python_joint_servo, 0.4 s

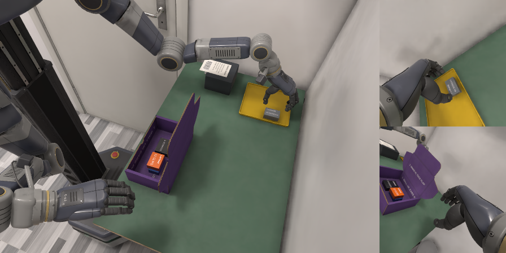R joints 25 2 26 128 66 -107 -53, 356 -244 1010, 34 26 -91, 72 55 42, 54, tips 15 12 125, 21 81 125, 4 81 125, -13 82 122, -28 84 109. L joints 18 47 -11 55 14 -66 -8, 677 308 897, -1 0 -100, -100 -2 1, 64, tips 15 -8 125, 21 -86 126, 4 -87 125, -13 -87 122, -28 -91 109. Torso joints 621. Base. Camera 581 -388 1605, -19 56 -81, 94 35 2
right.servo_j([0.436, 0.043, 0.460, 2.236, 1.156, -1.870, -0.924])
right.gripper.move(0.054)
right.move_thumb(0.015, 0.012, 0.125)
right.move_index(0.021, 0.081, 0.125)
right.move_middle(0.004, 0.081, 0.125)
right.move_ring(-0.013, 0.082, 0.122)
right.move_little(-0.028, 0.084, 0.109)
left.servo_j([0.322, 0.828, -0.200, 0.964, 0.241, -1.144, -0.144])
left.gripper.move(0.064)
left.move_thumb(0.015, -0.008, 0.125)
left.move_index(0.021, -0.086, 0.126)
left.move_middle(0.004, -0.087, 0.125)
left.move_ring(-0.013, -0.087, 0.122)
left.move_little(-0.028, -0.091, 0.109)
torso.move(0.621)
base.move(0.000, 0.000, 0.000)

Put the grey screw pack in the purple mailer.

right.move_thumb(0.014, 0.012, 0.125)
right.move_index(0.021, 0.082, 0.125)
left.servo_j([0.310, 0.785, -0.198, 0.860, 0.246, -0.993, -0.174])
left.gripper.move(0.074)
left.move_thumb(0.015, -0.002, 0.124)
left.move_index(0.021, -0.091, 0.126)
left.move_middle(0.004, -0.092, 0.125)
left.move_ring(-0.013, -0.092, 0.122)
left.move_little(-0.028, -0.094, 0.107)
